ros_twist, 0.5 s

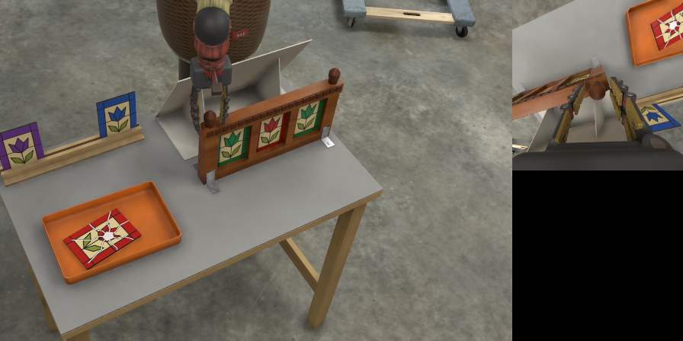R 635 -329 235, 1 1 -100, -25 -97 -1, 52. Base. Camera 1642 -870 1354, -54 38 -75, 48 87 9

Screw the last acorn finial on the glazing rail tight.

twist: {linear: {x: -0.001, y: 0.000, z: 0.090}, angular: {x: -0.01, y: -0.01, z: 0.00}}
gripper: {position: 0.092}
cmd_vel: {linear: {x: 0.000, y: 0.000}, angular: {z: 0.000}}
